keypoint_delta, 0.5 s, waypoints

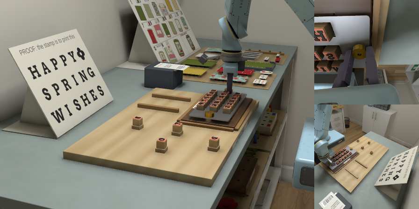R 240 405 1437, 0 100 0, 17 0 99, 23. Camera 1287, 1 31 95, 100 -2 0

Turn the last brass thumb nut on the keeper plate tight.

R503500499481499492516500506
